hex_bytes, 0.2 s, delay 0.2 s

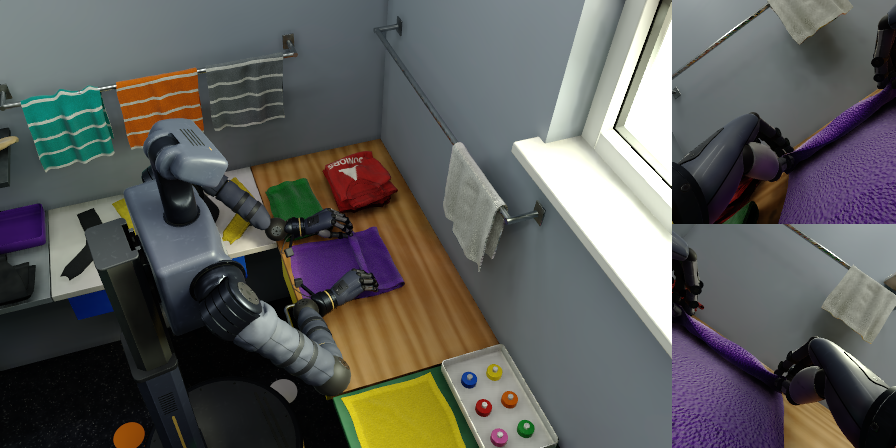R 85 1559 1243, 69 59 42, 50 -81 31, 0, tips 15 42 123, 22 56 126, 2 52 125, -13 53 122, -28 54 110. L 25 1559 1437, 80 59 9, -59 81 -7, 2, tips 15 -39 124, 22 -55 126, 4 -56 126, -13 -53 122, -28 -54 110. Base. Camera 2397, 0 73 69, 100 1 0

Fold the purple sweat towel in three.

80B8047B48337FF7FEAAB8008008008008008008097FE80180B8447F28038147FE8077FF7AC7BE7FD808AAA8008008008008008007FF7EB8068037CE801800800800800800800
